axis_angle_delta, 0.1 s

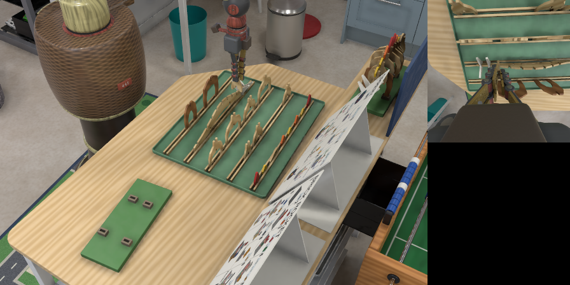R 512 267 130, 0 0 -100, 28 -96 0, 5. Base. Camera 1472 -710 1171, -53 47 -71, 69 72 -3

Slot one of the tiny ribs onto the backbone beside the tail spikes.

position: -0.2 -0.1 -1.0; rotation: 0.04 -0.22 -0.97 0.1; gripper: 0.0
base: 0.0 0.0 0.0
